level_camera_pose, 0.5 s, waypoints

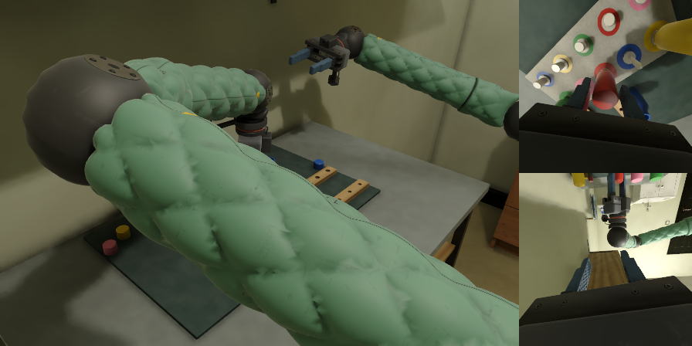R 112 309 1035, -67 7 -74, 74 16 -65, 53. L -14 510 821, 0 100 0, 4 0 100, 53. Base. Camera 610, 1 51 86, 100 -1 0
R528577509433507426574516435053 L496627455500600500504500600053 B500500500

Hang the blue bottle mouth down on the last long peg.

L500610462500600500500500600058
